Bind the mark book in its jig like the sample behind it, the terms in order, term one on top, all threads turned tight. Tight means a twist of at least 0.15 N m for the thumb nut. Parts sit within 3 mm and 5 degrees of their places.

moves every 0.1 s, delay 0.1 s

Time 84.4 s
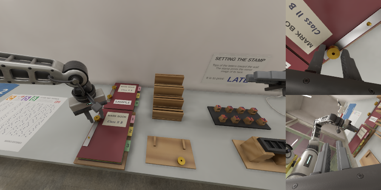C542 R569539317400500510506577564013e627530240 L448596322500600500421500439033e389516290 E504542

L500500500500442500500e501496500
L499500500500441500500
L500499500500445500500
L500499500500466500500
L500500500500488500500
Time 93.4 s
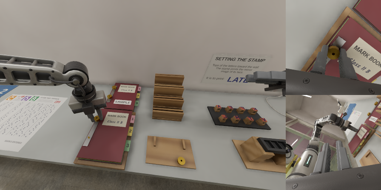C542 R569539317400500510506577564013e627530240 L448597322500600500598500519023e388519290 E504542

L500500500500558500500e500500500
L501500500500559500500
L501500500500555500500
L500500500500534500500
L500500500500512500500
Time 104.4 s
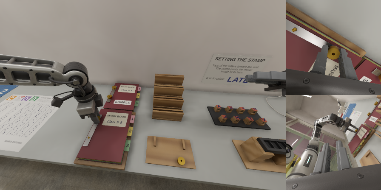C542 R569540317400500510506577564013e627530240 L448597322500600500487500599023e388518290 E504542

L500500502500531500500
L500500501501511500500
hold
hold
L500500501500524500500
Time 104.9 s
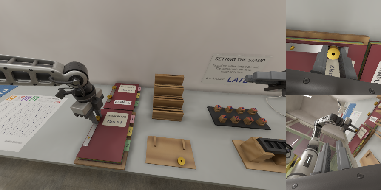C542 R569540317400500510506577564013e627530240 L448597323500600500525500597023e388518290 E504542

L500500501500549500500
L500500501500558500500e500499500
L501500501500558500500
L501500501500558500500
L501500501500559500500e499501500
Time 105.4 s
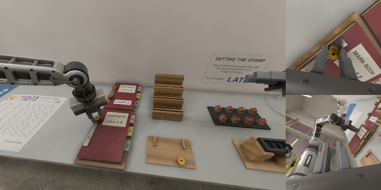C542 R569540317400500510506577564013e627530240 L448597323500600500591500541023e388519290 E504542

L501501501501560500500
L501501500500560500500e501500501
L501500499500560500500
L500500499500555500500
L500500499500534500500
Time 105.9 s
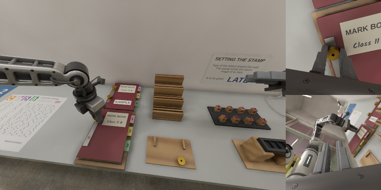C542 R569540317400500510506577564013e627530240 L448597323500600500578500438024e388519290 E504542

L500500500500513500500
hold
hold
L500500500500477500510e501495500
L500500500500453500508
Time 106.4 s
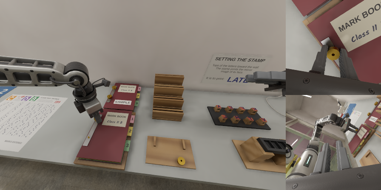C542 R569540317400500510506577564013e627530240 L448597323500600500567500426024e388520290 E504542

L500500500500445500500
L499500500500444500500
L499500500500444500500e500499500
L500500500500444500500
L501500500500444500500e500497500
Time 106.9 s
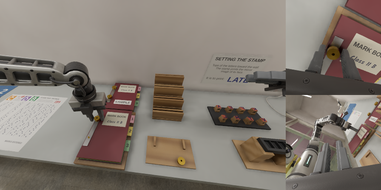C542 R569540317400500510506577564013e627530240 L448597323500600500598500520032e388519290 E504542

L500500499500444499500
L500500500500444500500
L500500500500444500500e500499500
L500500500500444500500
L500500499500444500500e501497500
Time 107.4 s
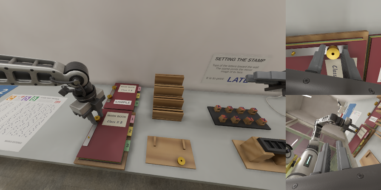C542 R569540317400500510506577564013e627530240 L448597323500600500520500598032e388519290 E504542

L499500500500444500500
L500499500500445500500
L500500500500444500500e500498500
L500500500500444500500
L500500500500444500500
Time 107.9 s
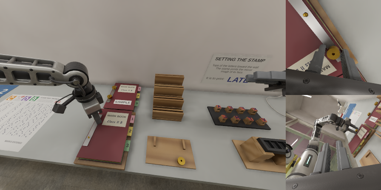C542 R569540317400500510506577564013e627530240 L448597323500600500432500573032e388518290 E504542

L499500500500444500500e500497499
L499500500500444500500
L500500499500448500500
L501500500500468500500
L500500500500489500500
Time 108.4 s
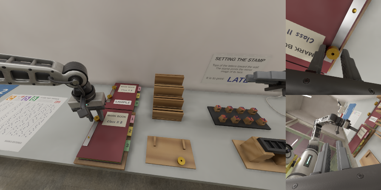C542 R569539317400500510506577564013e627530240 L448597322500600500401500484032e388517289 E504542

hold
L500500500
L500500500500504500468
L500500500500524500500
L499500500500545501500e500498500
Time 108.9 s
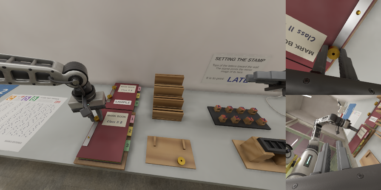C542 R569540317400500510506577564013e627530240 L448597322500600500401500486023e388517290 E504542

L499500501500555500500
L499500501500554500500
L499500500500541500500
L499500500500527501500
L499500501500521500500e502497501
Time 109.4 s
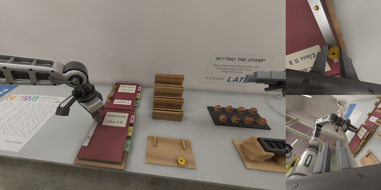C542 R569539317400500510506577564013e627530240 L448597322500600500425500566024e388518290 E504542

L499500501500520500500
L499500501501519500500
L499500501501522500500
L499500501500535500500
L499500501500549501500
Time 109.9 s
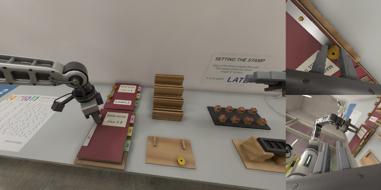C542 R569540317400500510506577564013e627530240 L448597323501600500458500591024e388518290 E504542

L500500501501555501500e501500501
L500500502501556500500
L500500501500557500500
L500500501500554500500e502499501
L501501501500534500500
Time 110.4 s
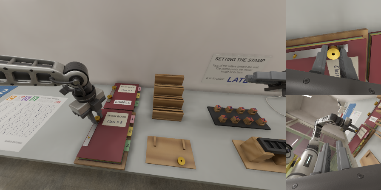C542 R569540317400500510506577564013e627530240 L448597323500600500555500583024e388519290 E504542

hold
hold
hold
L501500501500524500500
L501500501500547500500
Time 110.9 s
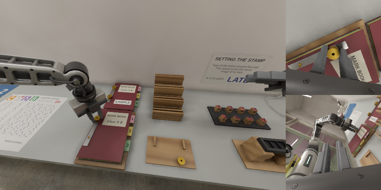C542 R569540317400500510506577564013e627530240 L448597323500600500573500568024e388518290 E504542

L501500501500554499500
L501500501500553499500e500500500
L501500501500543500500
L501500500500531500500
L501500499500524500500
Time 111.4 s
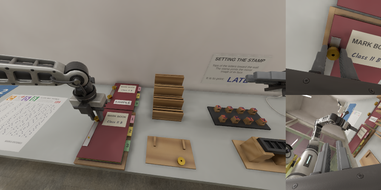C542 R569540317400500510506577564013e627530240 L448597323500600500599500486025e388519290 E504542

L501500500500520500500
L501500500500519500500
L501500500500517500500
L500500499500510500500
hold
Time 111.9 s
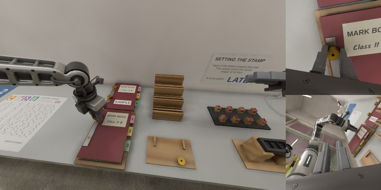C542 R569540317400500510506577564013e627530240 L448597323500600500588500452023e388520290 E504542

L500500500500500500500
hold
L500500500500501500500
L500500499500506500500
L500500499500512500500
L501500500500516500500e500498500
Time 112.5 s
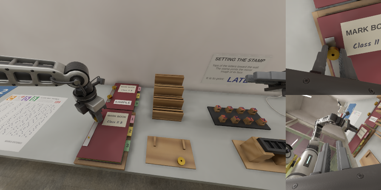C542 R569540317400500510506577564013e627530240 L448597323500600500584500446023e388520290 E504542

L501500500500517500500
L501500500500517500500
L501500500500515500500
L500500499500509500500
hold
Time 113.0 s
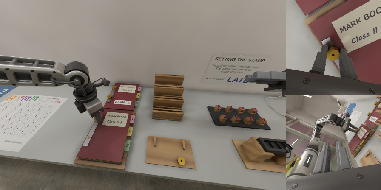C542 R569540317400500510506577564013e627530240 L448597323500600500567500425024e388520290 E504542

hold
L500500500499501500514
hold
L500500500
hold
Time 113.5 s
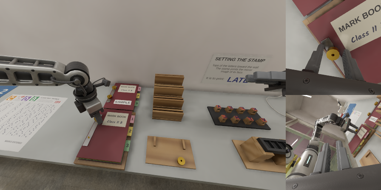C542 R569540317400500510506577564013e627530240 L448597323500600500565500424038e388520290 E504542

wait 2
L500492500500496500500
L501483499500491500500
L507473497501482500500e502486498
L515469493500472500500e506482501
L529479486500463500500e516483510
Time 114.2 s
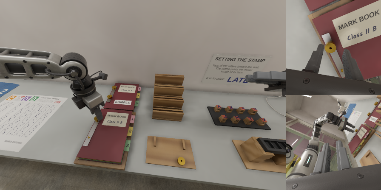C542 R569540317400500510506577564013e627530240 L451588322500600500579500439038e388517289 E504542

L540492479500457500500e526486519
L546499476500454500500e533487523
L547501476500453499500e539487523
L547502476500453499500e543486521
L548501476500452499500
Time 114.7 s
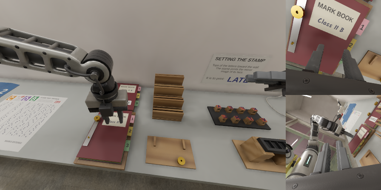C542 R569540317400500510506577564013e627530240 L473585310500600501599500516038e403508299 E504542

L549501475499451499500
L550502475499450499500
L551502475500449500500e560487507
L551501474500449500500e562486501
L551502474500450499500e560489496
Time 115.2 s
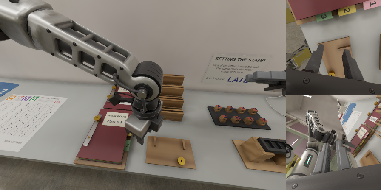C542 R568540317400500510506577564013e627530240 L503586295499600500537500593038e440500307 E504542

L550504475500451499500
L546511479500459499500
L541522484500471500500
L530525491500484500500
L518521496500493499500
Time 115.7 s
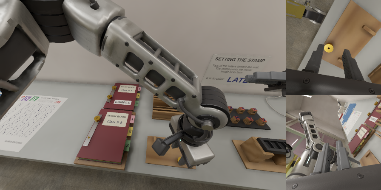C542 R569540317400500510506577564013e627530240 L526593285499600500475500597038e464501304 E504542

L508513499
hold
hold
hold
hold
L500505501
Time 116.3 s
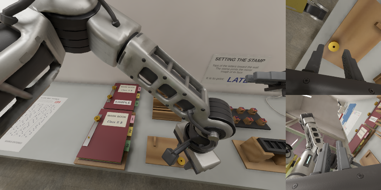C542 R569540317400500510506577564013e627530240 L529597285500600500472500596038e470505303 E504542

L501511501
L501514501e504513503
L501515501e501518506
L500514501e500517506
L500511500e500513504
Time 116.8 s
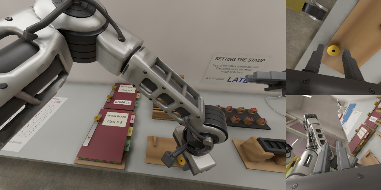C542 R569540317400500510506577564013e627530240 L529604285500600500472500596038e471510304 E504542

L499506500e500508502
hold
hold
L500500500500501500500
hold
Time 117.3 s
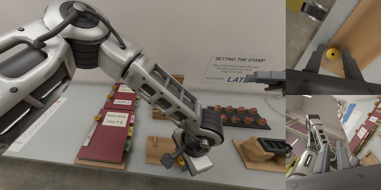C542 R569539317400500510506577564013e627530240 L529606285500600500473500596038e471513306 E504542

hold
L500500500500500500462
hold
hold
hold
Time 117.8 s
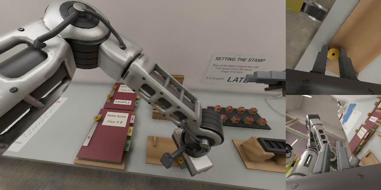C542 R569539317400500510506577564013e627530240 L529606285500600500473500596023e471513306 E504542

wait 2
L500492500500496500500
L500482500500491500500
L497469500500483500500
L491460502500473500500
L477464505500463500500
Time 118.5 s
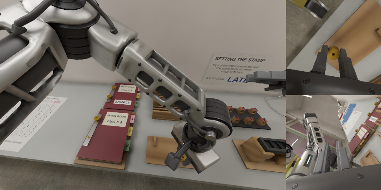C542 R569539317400500510506577564013e627530240 L528596286500600500454500589023e468508305 E504542

L464476508500456500500
L455487510499452501500
L450494511499451501500
L449496512500451500500
L449496512500451500500e458477486
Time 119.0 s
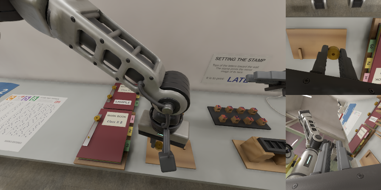C542 R569539317400500510506577564013e627530240 L506586290500600500403500524023e448494303 E504542

L448497511500451501500
L448497511500451501500
L449496511500451501500
L449496512500451500500e448501483
L449496512500451500500e434521486
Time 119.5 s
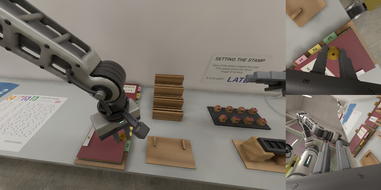C542 R569540317400500510506577564013e627530240 L478584296500600500423501436023e424484294 E504542

L450497511499452501500e429537485
L454498510499456501500e437541481
L459499510500463501500e449539479
L465506508500476501500e462539482
L471513505500489501500e472535485
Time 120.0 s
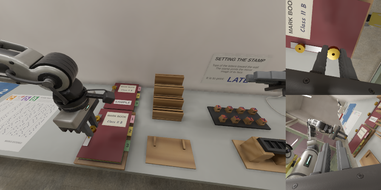C542 R569540317400500510506577564013e627530240 L453583302501600500492500400023e390501283 E504542

L482513503501496501500e484525491
L492510501e495515498
L498506501
hold
hold
